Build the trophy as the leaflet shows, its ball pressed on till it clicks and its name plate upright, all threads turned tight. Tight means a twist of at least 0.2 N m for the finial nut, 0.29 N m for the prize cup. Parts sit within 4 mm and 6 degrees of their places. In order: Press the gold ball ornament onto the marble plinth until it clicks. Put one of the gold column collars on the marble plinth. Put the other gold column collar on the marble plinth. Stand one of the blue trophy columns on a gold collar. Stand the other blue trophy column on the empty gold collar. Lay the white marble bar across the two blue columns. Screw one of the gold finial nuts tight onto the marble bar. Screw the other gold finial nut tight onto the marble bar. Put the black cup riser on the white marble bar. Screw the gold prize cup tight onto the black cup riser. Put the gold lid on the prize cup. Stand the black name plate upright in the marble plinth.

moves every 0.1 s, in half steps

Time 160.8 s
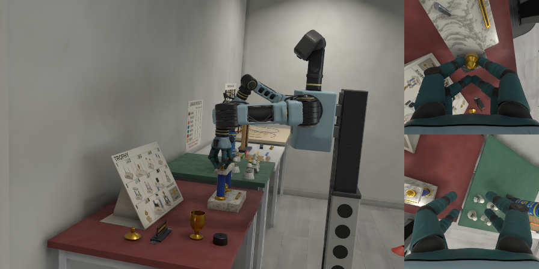C508 R538556781463591520489475596049t519468631i519532631m481533631r481467631e623536800 L527599696500600500572500430018t518517631i519483631m481494627r481505627e530535619

L491500511500594500500i500524489m500510495
L497500505500550500500
hold
Li500523489r500490495
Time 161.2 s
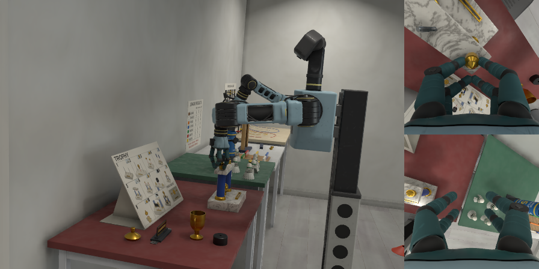C508 R539556781463591520489475596049t519468631i519532631m481533631r481467631e623536800 L526599697500600500546500411018t518517631i519483631m481494627r481505627e530535621

hold
Lt500489496i500518492m500507496r500493496
Lt500496499i500506498m500502499r500497499
Lt500501500i500499500m500499500r500501500
Lt500503500i500497500m500497500r500503500
Lt500505500i500495500m500495500r500505500
L501500498t500507500i500492500m500488502r500513502
Li500495500m500487503r500514503
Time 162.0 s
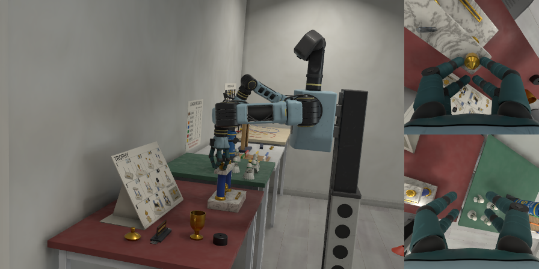C508 R539556781463591520489475596049t519468631i519532631m481533631r481467631e623536800 L526599697500600500547500412029t518523631i519478631m481489628r481511628e530535621

Lt500502500m500488503r500512503
L502498497502492501500m500492502r500508502
L507494493502454501500
L510492487500408500500
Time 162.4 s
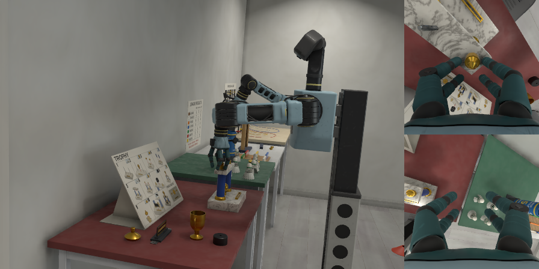C508 R538556781463591520489475596049t519468631i519532631m481533631r481467631e623536800 L526599697500600500553500415034t518525631i519475631m481477631r481523631e530535621

L517492484500376500500
L520494487500364500500r500501500
L522498490500360500500m500499500
L523500493500358500500
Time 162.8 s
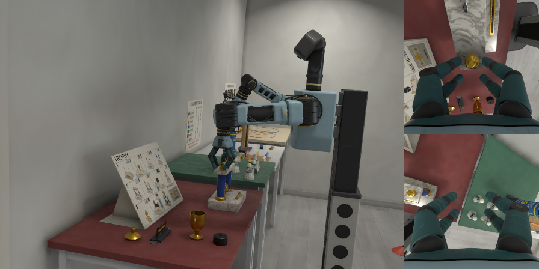C508 R539556781463591520489475596049t519468631i519532631m481533631r481467631e623536800 L529598695500600500597500477034t518525631i519475631m481476631r481524631e530536619

L524500499500358500500
L524500503500360500500
L521498508500360500500
L519498512500360500500
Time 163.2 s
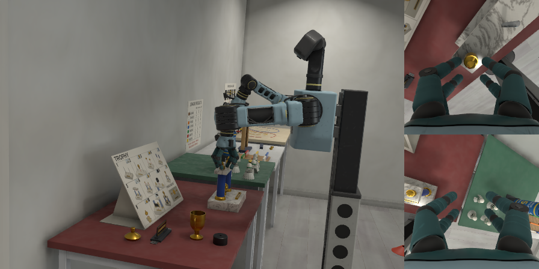C508 R539556781463591520489475596049t519468631i519532631m481533631r481467631e623536800 L533598696500600500582500557034t518525631i519475631m481476631r481524631e530538619

L515498514502358501500
L513500517502358501500
L507500519502358501500
L502500520500360500500
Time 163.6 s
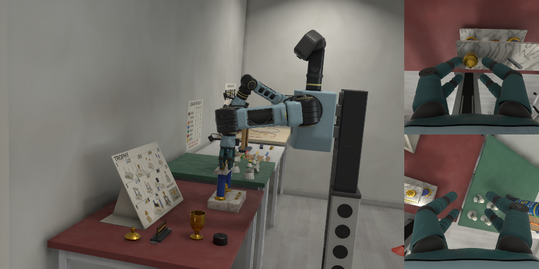C508 R539556781463591520489475596049t519468631i519532631m481533631r481467631e623536800 L535598699500600500511500599034t518525631i519475631m481476631r481524631e531540622

L497500520500360500500
L493498519500360500500
L489498517502360501500
L487500513502360501500
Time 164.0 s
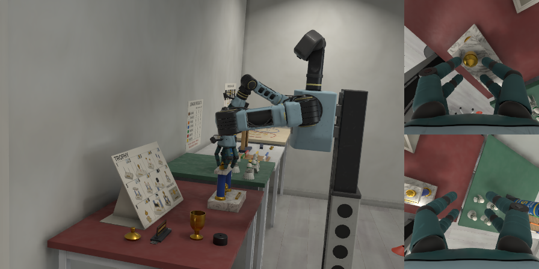C508 R539556781463591520489475596049t519468631i519532631m481533631r481467631e623536800 L534598703500600500433500574034t518525631i519475631m481476631r481524631e531542626

L483500508500358500500
L481498505500358500500
L479498499500360500500
L479500496502360501500
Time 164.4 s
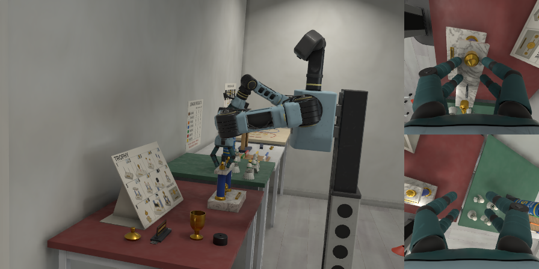C508 R538556781463591520489475596049t519468631i519532631m481533631r481467631e623536800 L530598704500600500400500499034t518525631i519475631m481476631r481524631e532545628

L480502490502360501500
L482502487500358500500
L486502482500360500500
L488502481500368500500
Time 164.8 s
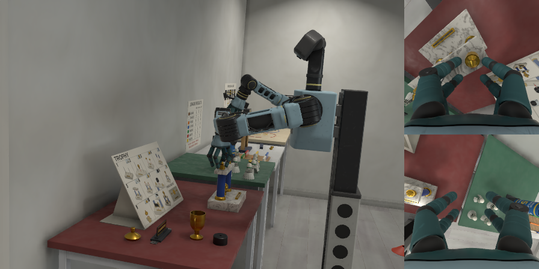C508 R539556781463591520489475596049t519468631i519532631m481533631r481467631e623536800 L527598702500600500434500424034t518525631i519475631m481476631r481524631e533547626

L492502486500406500500
hold
hold
hold
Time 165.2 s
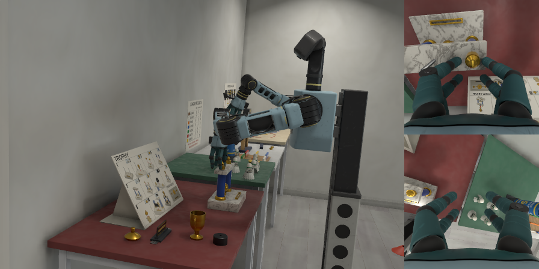C508 R539556781463591520489475596049t519468631i519532631m481533631r481467631e623536800 L526599701500600500470500404034t518525631i519475631m481476631r481524631e533549625

hold
L502498497
hold
Lt500489500i500511500m500510500r500490500
Lt500493498i500510498m500510498r500490498
Lt500496500i500504500m500503500r500496500
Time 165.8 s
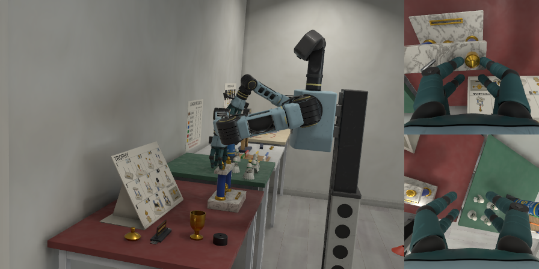C508 R539556781463591520489475596049t519468631i519532631m481533631r481467631e623536800 L526599701500600500470500405022t518519631i519481631m481481631r481519631e533549625

Li500501500m500504500r500496500
Lt500501500i500499500r500497501
hold
Lt500493498i500509497m500508497r500492497
